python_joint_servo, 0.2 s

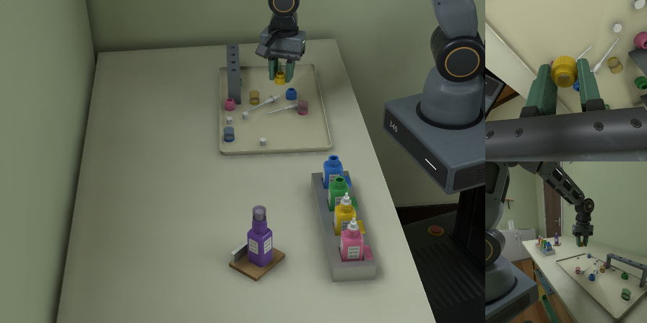R joints 24 12 113 6 53 -78, 436 -147 142, 7 6 -100, 78 -63 1, 27. Torso joints 408. Base. Camera 1086 1373 1082, -27 -76 -58, -93 36 -3
arm.servo_j([0.411, 0.204, 1.973, 0.104, 0.929, -1.362])
arm.gripper.move(0.027)
torso.move(0.408)
base.move(0.000, 0.000, 0.000)

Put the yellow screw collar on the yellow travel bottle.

arm.servo_j([0.279, 0.175, 1.979, 0.109, 0.985, -1.509])
arm.gripper.move(0.000)
